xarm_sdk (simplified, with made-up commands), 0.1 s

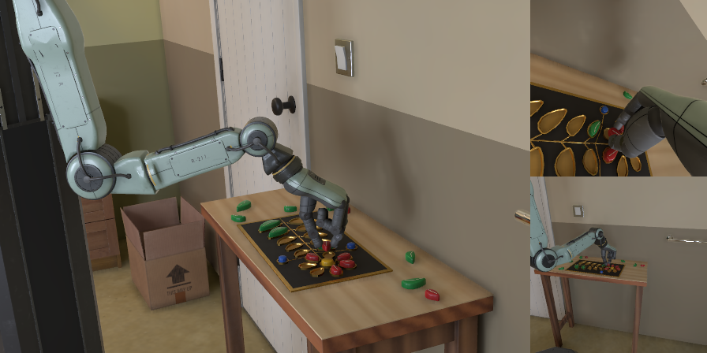R 501 297 43, 0 0 -100, 86 50 0, 5, tips 20 39 148, 21 71 150, 9 54 76, -14 52 68. Base. Camera 1219 -773 575, -60 74 -29, 79 61 -7
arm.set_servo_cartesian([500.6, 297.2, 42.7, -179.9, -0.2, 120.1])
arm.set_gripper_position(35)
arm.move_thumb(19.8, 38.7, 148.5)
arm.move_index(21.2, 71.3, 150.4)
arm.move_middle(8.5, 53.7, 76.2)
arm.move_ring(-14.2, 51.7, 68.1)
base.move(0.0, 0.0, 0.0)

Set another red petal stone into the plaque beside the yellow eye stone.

arm.set_servo_cartesian([500.3, 297.5, 42.7, -180.1, -0.1, 120.2])
arm.set_gripper_position(0)
arm.move_thumb(20.8, 43.8, 147.5)
arm.move_index(22.2, 68.4, 149.5)
arm.move_middle(8.5, 52.7, 79.2)
arm.move_ring(-13.2, 50.7, 70.1)
base.move(0.1, 0.0, 0.0)
